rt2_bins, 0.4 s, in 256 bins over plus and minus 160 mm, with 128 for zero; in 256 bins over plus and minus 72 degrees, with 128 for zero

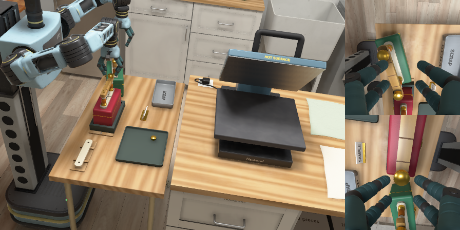R 355 45 215, 0 0 -100, -99 -14 0, 36, tips 19 -26 131, 19 26 131, -19 26 131, -19 -26 131. L 353 270 254, 0 0 -100, 100 0 0, 44, tips 19 30 131, 19 -30 131, -19 -30 131, -19 30 131. Base. Camera 736 -1334 1090, -4 79 -61, 99 12 9

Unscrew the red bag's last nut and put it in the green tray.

0 136 126 125 128 128 74 172 128 128 128 128 128 128 128 128 128 128 128 128 128 128 128 128 128 128 155 128 128 128 128 128 128 128 128 128 128 128 128 128 128 128
